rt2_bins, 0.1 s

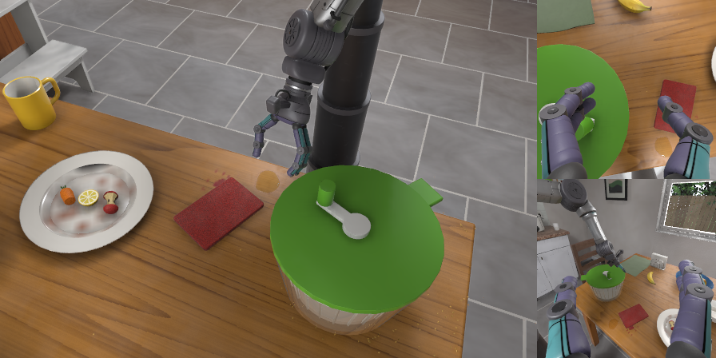R 259 -203 1328, 42 90 -7, 90 -41 11, 83, tips 0 -50 96, 8 49 97, -8 49 97. L 427 219 1053, 52 19 -83, 22 -97 -8, 54, tips 0 33 96, 8 -32 97, -8 -32 97. Camera 708 528 1498, -43 -49 -76, -76 65 0

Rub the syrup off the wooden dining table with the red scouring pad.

0 128 128 128 128 128 128 0 128 128 128 128 128 128 128 128 128 131 110 128 127 125 123 26 128 131 128 128 125 127 128 125 127
